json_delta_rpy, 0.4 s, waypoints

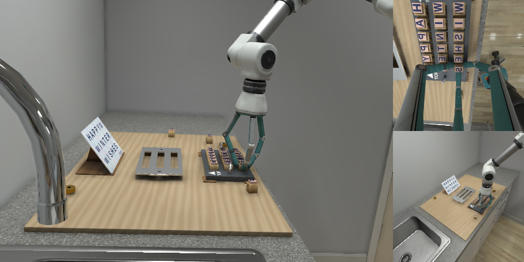R 231 -521 44, 5 -3 -100, -59 81 -5, 21, tips 0 -18 199, 16 10 199, -12 7 199. Base. Camera 771 201 360, -46 -85 -25, -89 46 5

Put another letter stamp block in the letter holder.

{"arm": {"position": {"x": 0.6, "y": -0.1, "z": 0.8}, "grip": 0.15, "thumb": {"thumb_x": 0.0, "thumb_y": -3.4, "thumb_z": 0.1}, "index": {"index_x": 3.2, "index_y": 1.9, "index_z": -0.2}, "middle": {"middle_x": -2.1, "middle_y": 1.0, "middle_z": -0.1}}, "base": {"forward": -0.1, "left": -0.1, "turn_left": 0.0}}
